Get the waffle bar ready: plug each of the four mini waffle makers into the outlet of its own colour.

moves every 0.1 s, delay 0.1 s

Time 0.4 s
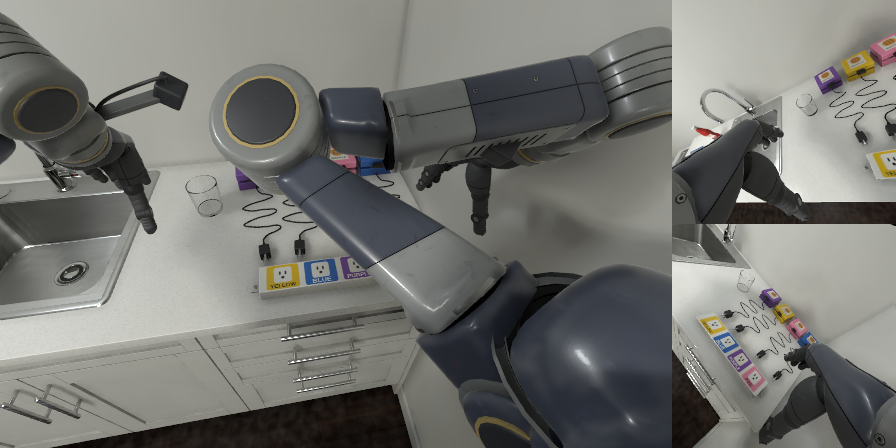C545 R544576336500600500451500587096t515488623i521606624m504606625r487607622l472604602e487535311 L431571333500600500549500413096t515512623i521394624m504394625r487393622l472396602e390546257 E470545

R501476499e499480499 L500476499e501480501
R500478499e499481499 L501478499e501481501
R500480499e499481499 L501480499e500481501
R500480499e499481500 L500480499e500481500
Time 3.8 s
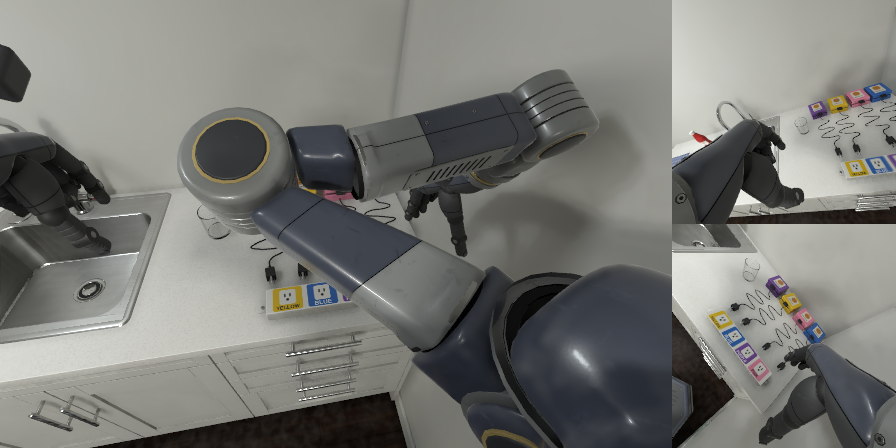C545 R541592336511598482454521586096t515488623i521606624m504606625r487607622l472604602e480541304 L434555307522595521542510410040t515494625i515420626m506457574r490460566l479461560e378552238 E470545

R495536498489502494500 L500471444516507484500t500500499i500504500
R496536497490502494500 L498474448517507484500t501487498i502520496m500500498r500500498l500499498
R496537496490503495500 L495478451517507484500t500497500i500501500m500499500r500500501l500499500
R497537494490503496500 L491482454517506484500t500497500i500499500m500500501r500500501
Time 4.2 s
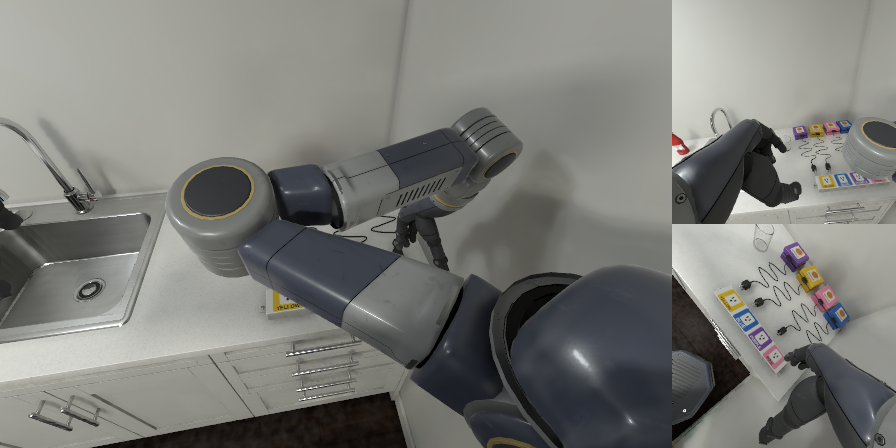C545 R539608335519592465460540583096t515488623i521606624m504606625r487607622l472604602e475552301 L435542284546579540537523410029t515486624i516428625m506457574r490460566l479461560e375568222 E470545

R498537492491502496500 L486487458517506484500i499490502m500500501r500500501l500500501
R499536490492502497500 L482494463518506485500
R501535489493502499500 L474504470519506487500
R502534488494502501500e501519501 L464517481518505490500
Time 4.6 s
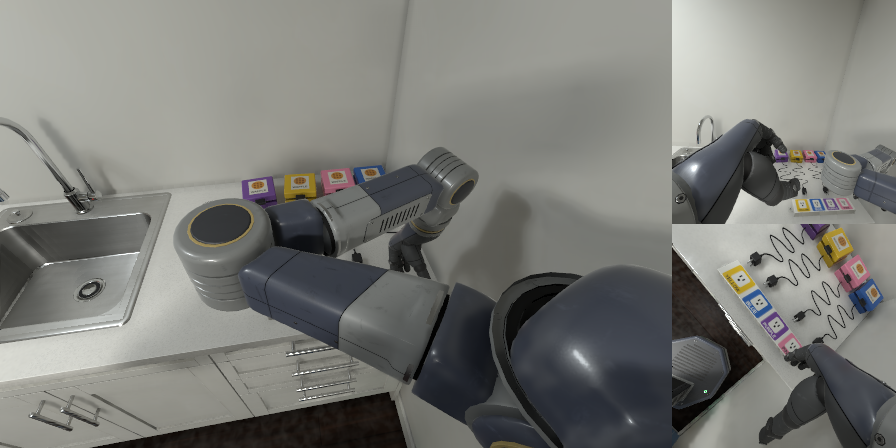C545 R537624331523584451466554577096t515488623i521606624m504606625r487607622l472604602e474562299 L429536266565554554538538416027t515483624i515425626m506456574r490460566l478461560e382593215 E470545

R502533485495501502500e504520502 L458529493516503493500
R503532482496501504500 L458540507512502499500
R504530479497501505500 L461547517507500505500
R505528476499500507500 L465550524503499508500
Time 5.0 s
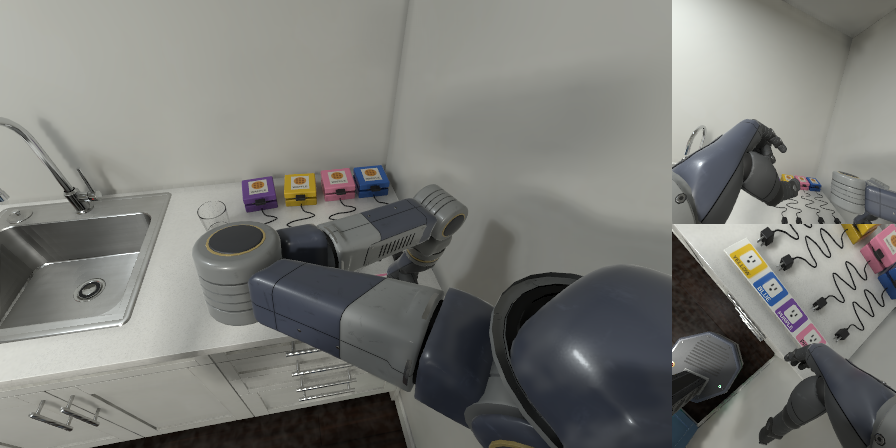C545 R538639324519580443466560573096t515488623i521606624m504606625r487607622l472604602e475570300 L411547263572533561538554425028t515483624i515424626m506456574r490460566l478461560e404620217 E470545

R505525472500500508500e507517506 L469551527501499511500
R503522470501499509500e507520504 L472551529499499513500
R501518468502498510500e507517505 L475551531498498514500
R497514466502498510500e507512505 L479552532497498515500
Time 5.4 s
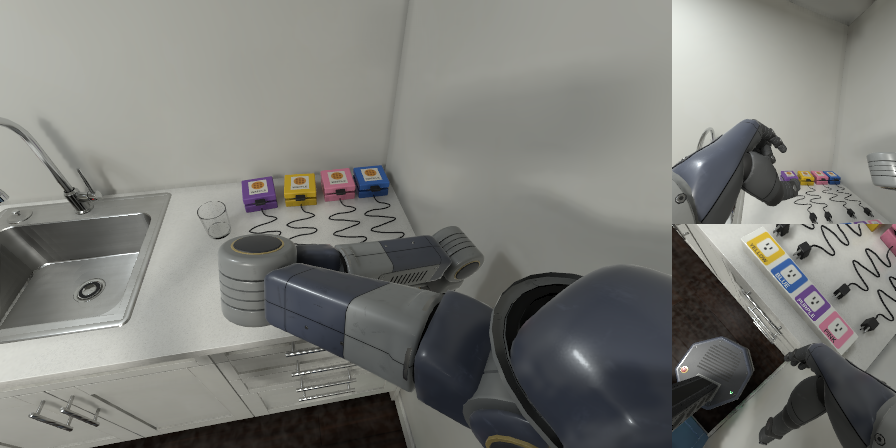C545 R538651312510581443459556572096t515488623i521606624m504606625r487607622l472604602e478577303 L396570275567541562530561427028t515483624i515424626m506456574r490460566l478461560e415627220 E470545

R491510466502499509500e502507500 L483552533495498516500
R483506469502499508500e495499493 L486553533494499517500
R476503474502499506500e488491485 L489554532494499517500
R471501481501499504500e482482478 L494553530494499516500
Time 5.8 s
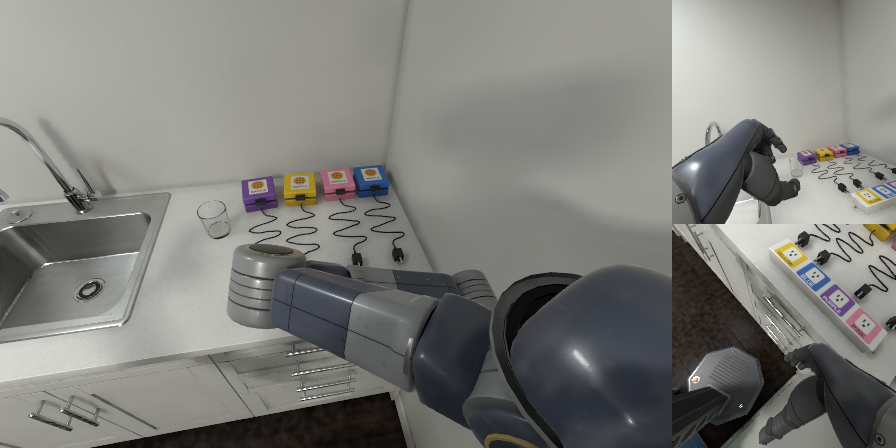C545 R533655298500584446450547573096t515488623i521606624m504606625r487607622l472604602e478580302 L387594290555559559517561423028t515483624i515424626m506456574r490460566l478461560e419628221 E470545

R472500487e484478477 L498546526495499515500
R480499493e488482481 L500532518496499511500
R489500497500500501500 L502519510498499507500
R496500499 L503507505499500503500
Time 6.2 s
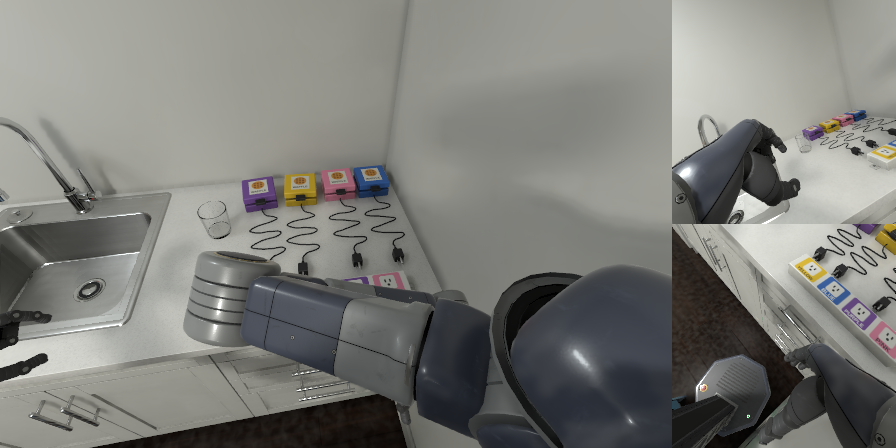C545 R522656292498584446448545573096t515488623i521606624m504606625r487607622l472604602e472572293 L385615301541573555506558418028t515483624i515424626m506456574r490460566l478461560e423630222 E470545

L502500501
hold
R501500499
hold
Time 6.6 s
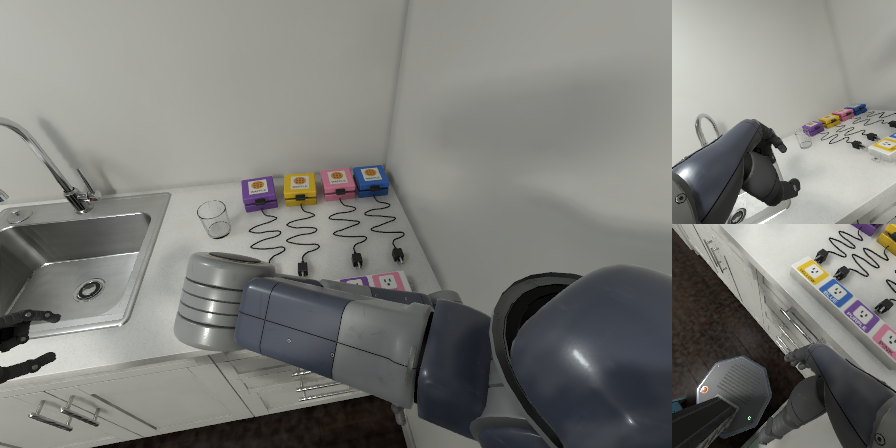C545 R520656292497584446448545573096t515488623i521606624m504606625r487607622l472604602e471571292 L385617302539575554504557418028t515483624i515424626m506456574r490460566l478461560e423630222 E470545

hold
R502500499 L502498499
hold
R502500499 L502498499
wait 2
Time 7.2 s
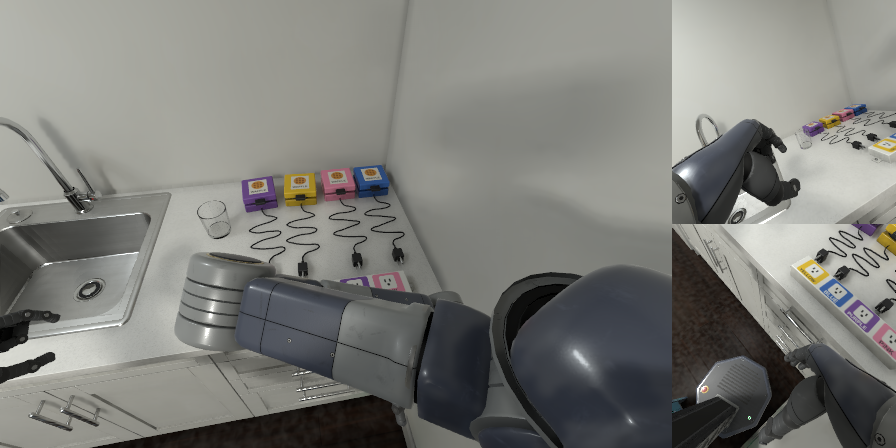C545 R521656292497584446448545573096t515488623i521606624m504606625r487607622l472604602e471572292 L385617302539575554504557418028t515483624i515424626m506456574r490460566l478461560e423630222 E470545

hold
B500501497
B501502491
B502504483
B503505475
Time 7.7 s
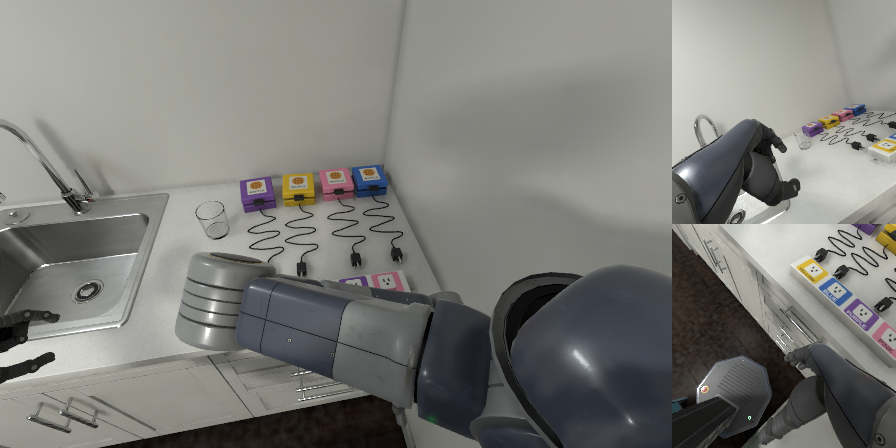C545 R521656292497584446448545573096t515488623i521606624m504606625r487607622l472604602e471572293 L385616302539575554504557418028t515483624i515424626m506456574r490460566l478461560e423630222 E470545

B503507467
B504509460
B505510454
R501499499 B506511448
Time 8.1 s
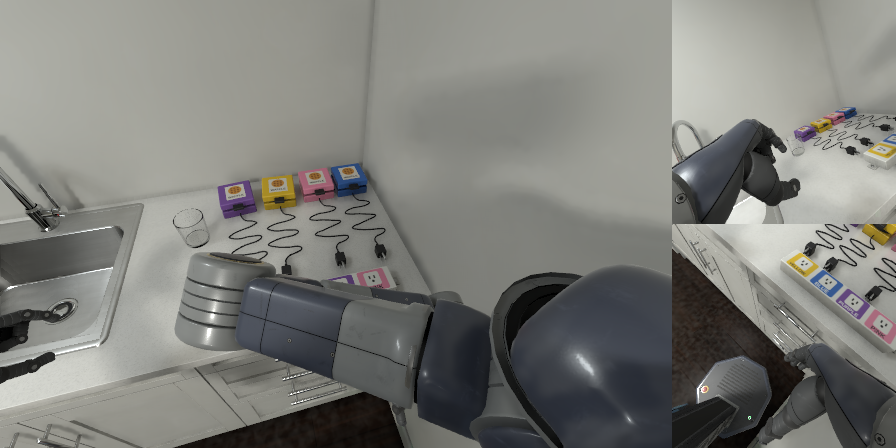C545 R520656292497584446448545573096t515488623i521606624m504606625r487607622l472604602e471572292 L385616302539575554504557418028t515483624i515424626m506456574r490460566l478461560e423630222 E470545

B506513442
B507514436
B507514431
B508515428
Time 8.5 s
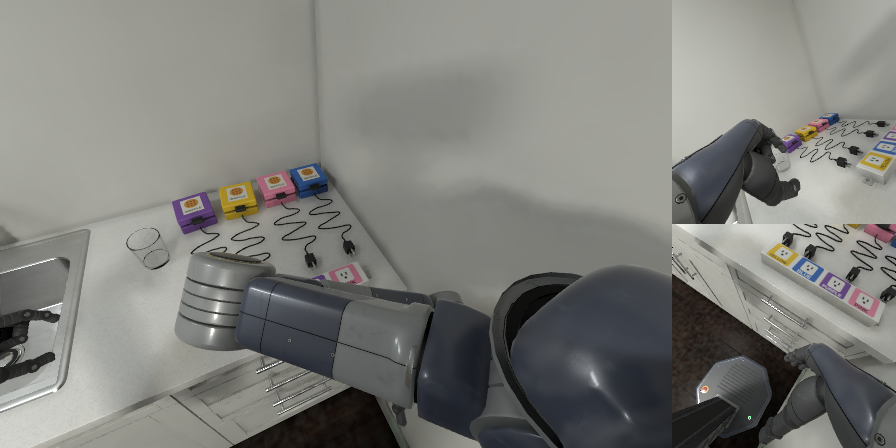C545 R521655292497584446448545573096t515488623i521606624m504606625r487607622l472604602e471571293 L385616302539575554504557418028t515483624i515424626m506456574r490460566l478461560e423630222 E470545

B508516425
B509517422
B509517419
B509518418
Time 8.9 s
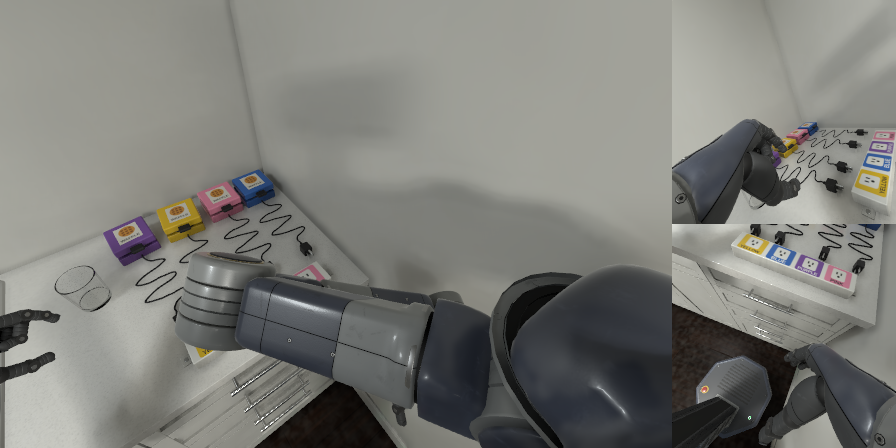C545 R521655292497584446448545573096t515488623i521606624m504606625r487607622l472604602e471571293 L385616302539575554504557418028t515483624i515424626m506456574r490460566l478461560e423630222 E470545

B509518418
B509517419
B509517420
B509517422
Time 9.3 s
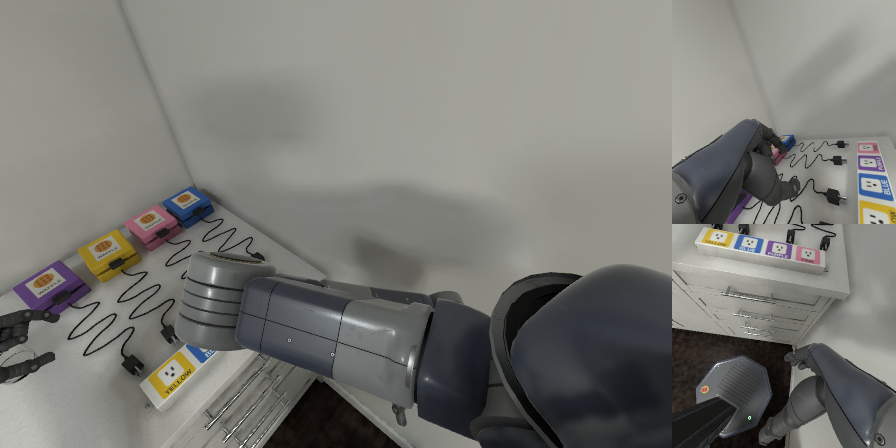C545 R521655292497584446448545573096t515488623i521606624m504606625r487607622l472604602e472571293 L385617302539575554504557418028t515483624i515424626m506456574r490460566l478461560e423630222 E470545

B509516424
B508515427
B507515431
B507514436
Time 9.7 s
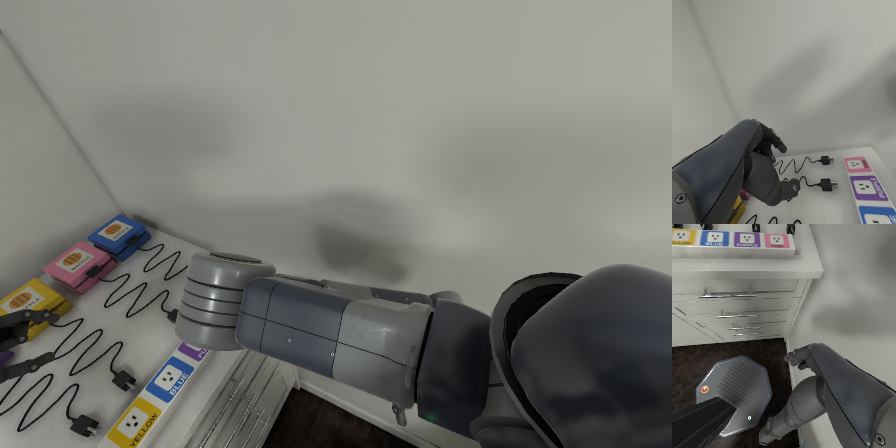C545 R521655292497584446448545573096t515488623i521606624m504606625r487607622l472604602e472571293 L385617302539575554504557418028t515483624i515424626m506456574r490460566l478461560e423630222 E470545

B507513441
B506512446
B505510452
B504509460
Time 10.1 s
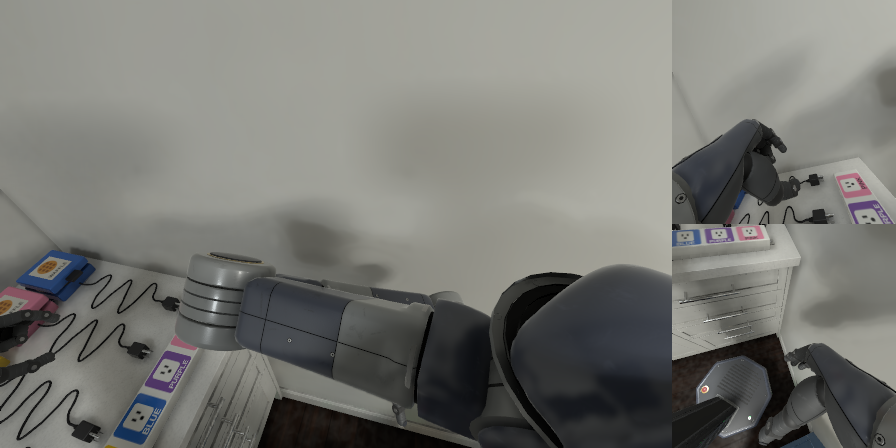C545 R521655292497584446448545573096t515488623i521606624m504606625r487607622l472604602e472571293 L385617302539575554504557418028t515483624i515424626m506456574r490460566l478461560e423630222 E470545

B503507467
L502499499 B503506474
B502504481
B501502489
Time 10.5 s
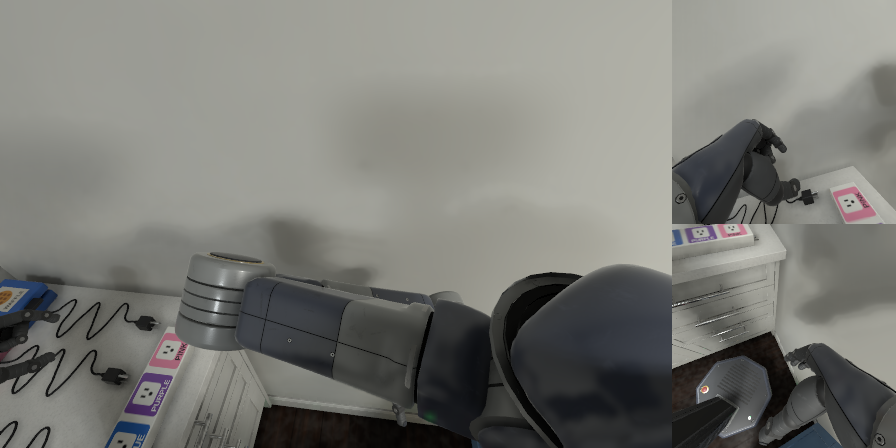C545 R521655292497584446448544573096t515488623i521606624m504606625r487607622l472604602e472571293 L385617302539575554504557418028t515483624i515424626m506456574r490460566l478461560e423630222 E470545

hold
hold
hold
E509501
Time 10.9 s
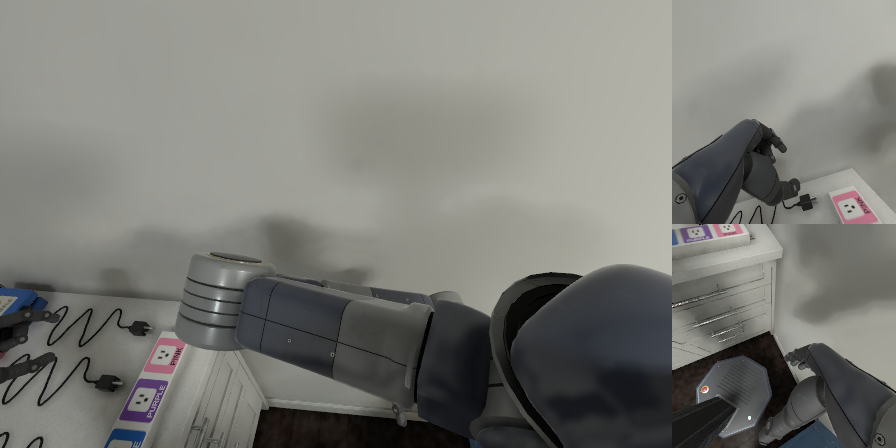C545 R521655292497584446448545573096t515488623i521606624m504606625r487607622l472604602e472571292 L385617302539575554504557418028t515483624i515424626m506456574r490460566l478461560e423630221 E470545

E531502
E562505
E594507
E622509
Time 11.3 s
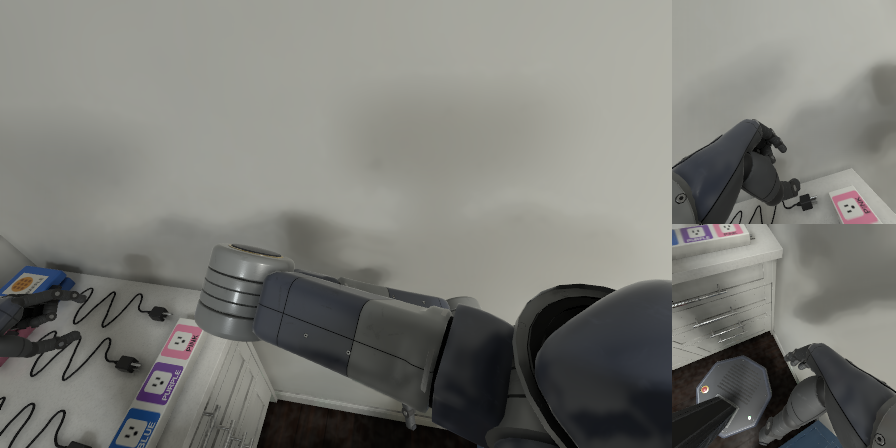C546 R528655289491584447456545578096t515488623i521606624m504606625r487607622l472604602e479571295 L394616315545575549495557418028t515483624i515424626m506456574r490460566l478461560e423630230 E477546

E641511
E652512
E652512
E641511
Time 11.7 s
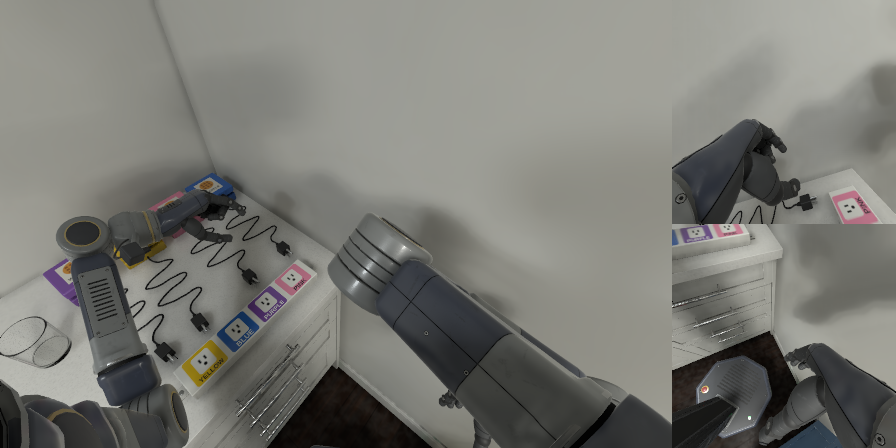C548 R556654265464584460506545589096t515488623i521606624m504606625r487607622l472604602e519570297 L458615359564575517451557434028t515483624i515424626m506456574r490460566l478461560e436629273 E510548

E621509
E593507
E559504
hold
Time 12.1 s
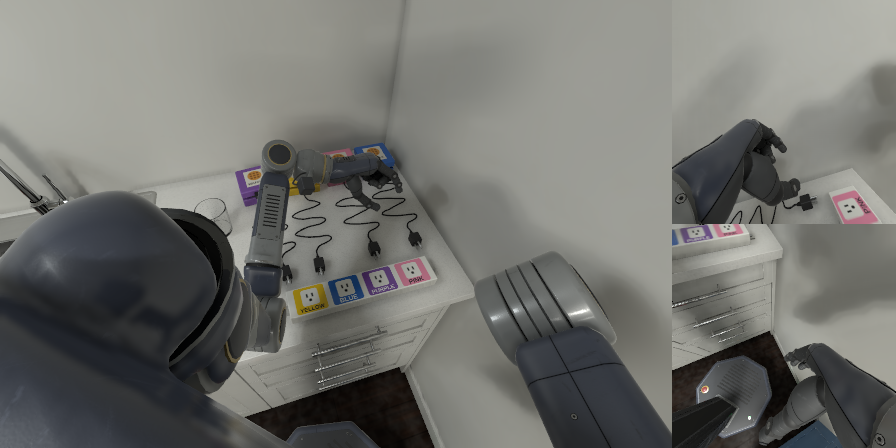C551 R567653230448584485552545573096t515488623i521606624m504606625r487607622l472604602e552569277 L534615362563575480423557470028t515483624i515424626m506456574r490460566l478461560e469628301 E542551

hold
hold
hold
hold
